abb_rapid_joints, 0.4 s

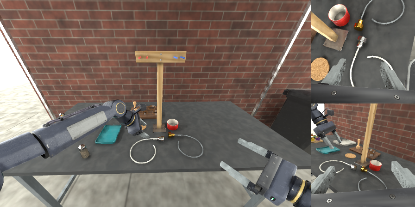R joints 27 -44 -29 128 57 74 62, 254 -312 238, 90 44 -7, 44 -86 25, 110. L joints -18 21 14 85 -3 53 120, 493 -20 168, 29 -52 -80, -96 -12 -27, 67. Torso joints 270. Camera 61 -13 553, 88 -13 -46, -15 -99 0
T_ROB_R: MoveAbsJ [27.4,-43.8,-28.9,128.3,57.0,74.0,62.2], vmax, fine, tool0;
T_ROB_R: g_MoveTo 110.0;
T_ROB_L: MoveAbsJ [-18.1,20.7,13.6,85.4,-3.0,53.5,120.4], vmax, fine, tool0;
T_ROB_L: g_MoveTo 67.0;
Set_torso [270.4];

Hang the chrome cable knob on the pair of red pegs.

T_ROB_R: MoveAbsJ [27.4,-43.7,-29.0,128.3,57.0,74.0,62.2], vmax, fine, tool0;
T_ROB_L: MoveAbsJ [-32.4,37.2,9.0,69.9,-18.6,63.2,127.3], vmax, fine, tool0;
T_ROB_L: g_MoveTo 64.0;
